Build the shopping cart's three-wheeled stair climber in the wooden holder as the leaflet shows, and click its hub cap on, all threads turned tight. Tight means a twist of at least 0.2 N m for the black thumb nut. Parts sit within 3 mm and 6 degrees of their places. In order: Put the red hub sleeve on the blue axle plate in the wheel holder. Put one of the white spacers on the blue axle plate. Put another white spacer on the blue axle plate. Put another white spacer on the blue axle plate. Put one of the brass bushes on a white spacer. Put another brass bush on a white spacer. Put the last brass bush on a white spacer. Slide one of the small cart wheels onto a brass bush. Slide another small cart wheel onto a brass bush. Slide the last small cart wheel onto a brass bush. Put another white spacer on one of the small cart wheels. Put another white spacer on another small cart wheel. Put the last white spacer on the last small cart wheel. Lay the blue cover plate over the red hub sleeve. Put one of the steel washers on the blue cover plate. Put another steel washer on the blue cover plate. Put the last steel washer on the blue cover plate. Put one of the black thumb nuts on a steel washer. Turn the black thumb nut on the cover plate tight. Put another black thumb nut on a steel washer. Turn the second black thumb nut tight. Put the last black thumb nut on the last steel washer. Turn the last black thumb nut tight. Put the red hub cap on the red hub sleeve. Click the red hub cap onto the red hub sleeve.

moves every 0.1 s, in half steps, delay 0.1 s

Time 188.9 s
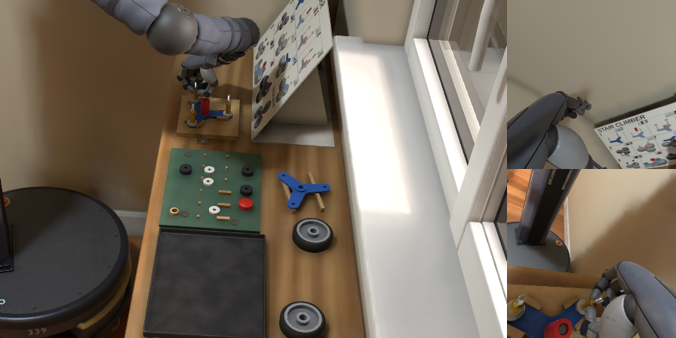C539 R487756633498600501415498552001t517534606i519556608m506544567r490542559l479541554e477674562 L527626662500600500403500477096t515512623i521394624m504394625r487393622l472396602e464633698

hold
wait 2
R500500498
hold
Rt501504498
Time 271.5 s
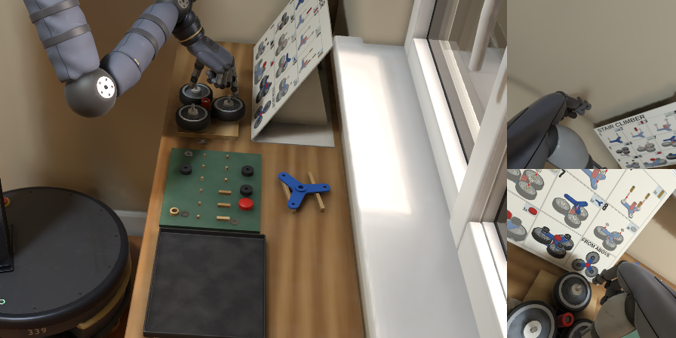C539 R499740615497600502598503479062t515494625i515599626m506544574r490540566l479539559e441700547 L527626662500600500403500477096t515512623i521394624m504394625r487393622l472396602e464634698

R562512419503528494500e502480467
R561512417503528495500
R561512417503528495500
R562512419503528495500
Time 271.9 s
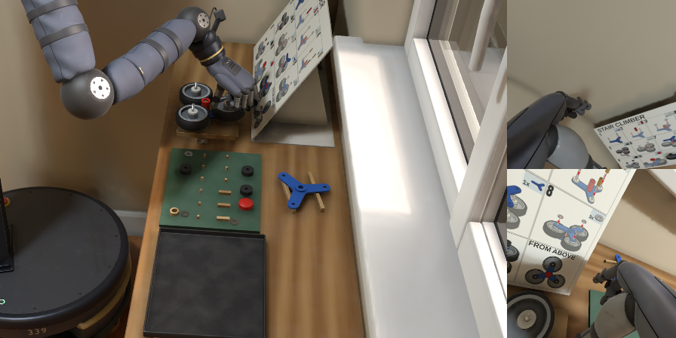C539 R513742598501600504592501460063t515493625i515600626m506544574r490540566l478539559e441697540 L527626662500600500403500477096t515512623i521394624m504394625r487393622l472396602e464634698

R562510419503528495500
R562510419503528495500
R561512417503530495500e516488496
R562512419505528495500
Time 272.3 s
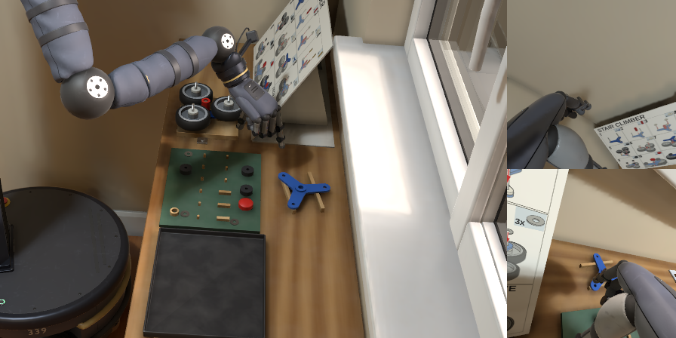C539 R526745580505600507581500442064t515493625i515600626m506544574r490540566l478539559e442695538 L527626662500600500403500477096t515512623i521394624m504394625r487393622l472396602e464634698

R562510421505528495500
R551510432503524495500
R539506448501518496500
R521504473502510498500
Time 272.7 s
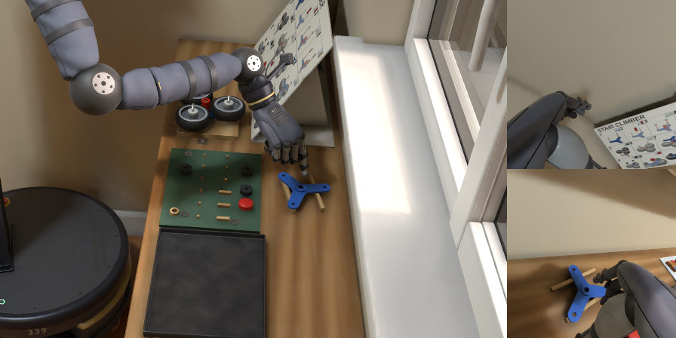C539 R539747564509599509568500427064t515493625i515600626m506544574r490540566l478539559e446693539 L527626662500600500403500477096t515512623i521394624m504394625r487393622l472396602e464634698

R507500491
hold
hold
hold
R501524506
